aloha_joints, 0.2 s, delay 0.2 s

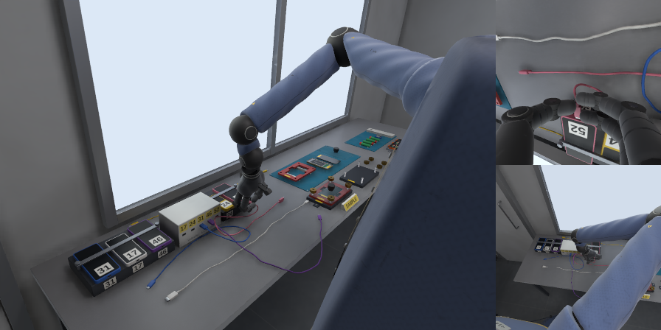R joints 102 39 -129 117 -73 -24 79, 687 -338 52, 23 -32 -92, 7 95 -32, 1, tips 0 -15 159, 15 5 160, -15 13 160. Torso joints 744. Base. Camera 39 439 707, 59 -68 -44, -74 -67 4
[1.777, 0.683, -2.256, 2.048, -1.276, -0.422, 1.387, 0.01, 0.000, -0.015, 0.159, 0.015, 0.005, 0.160, -0.015, 0.013, 0.160, 0.744, 0.000, 0.000, 0.000]

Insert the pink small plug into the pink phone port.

[1.770, 0.682, -2.256, 2.035, -1.270, -0.425, 1.377, 0.00, 0.000, -0.008, 0.155, 0.015, 0.001, 0.158, -0.015, 0.008, 0.158, 0.744, 0.000, 0.000, 0.000]
